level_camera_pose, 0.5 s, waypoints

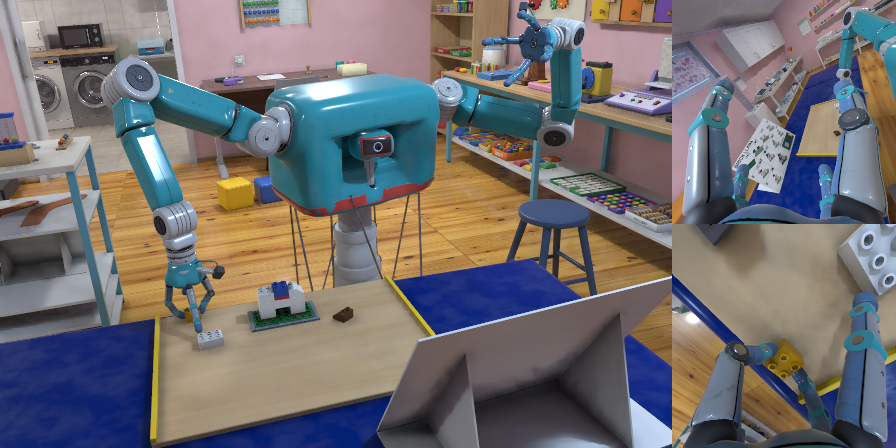R -348 627 1097, 1 100 0, -92 1 -38, 25, tips 0 -19 122, 88 0 115, 0 20 122, -88 0 115. L 378 140 1301, -74 7 -66, -66 -21 72, 126, tips 0 73 123, 73 0 123, 0 -73 123, -73 0 123. Base. Camera 658, -2 37 93, 100 6 0
R413657524501600500408501462025t500500500i500500500m500500500r500500500 L595535575426507434434479572126t500500500i500500500m500500500r500500500 B500500500

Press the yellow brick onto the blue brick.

R420648523501600501419501441010t500525484i494500504m500464474r509500505 B500500499
